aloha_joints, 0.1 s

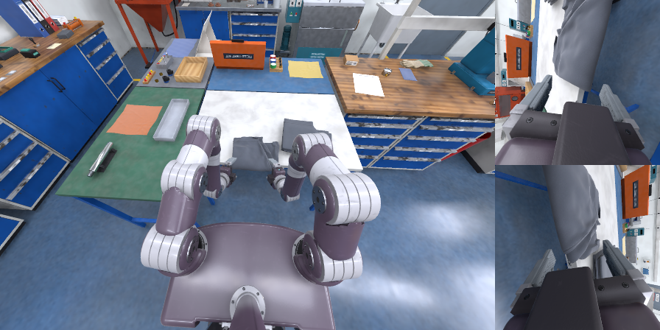R joints -8 32 62 94 -10 -67 -82, 476 -95 892, 81 28 -51, 54 0 84, 94. L joints -7 65 8 129 -10 -81 -85, 475 100 892, 81 -27 -52, -54 0 -84, 94. Torso joints 770. Base. Camera 13 3 1633, 55 3 -84, 5 -100 0
[-0.122, 1.138, 0.145, 2.254, -0.172, -1.415, -1.482, 1.00, -0.138, 0.564, 1.086, 1.637, -0.177, -1.176, -1.425, 1.00, 0.770, 0.000, 0.000, 0.000]

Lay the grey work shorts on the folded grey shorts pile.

[-0.135, 1.249, 0.195, 2.178, -0.154, -1.609, -1.518, 1.00, -0.147, 0.672, 1.153, 1.534, -0.145, -1.353, -1.472, 1.00, 0.770, 0.000, 0.000, 0.000]
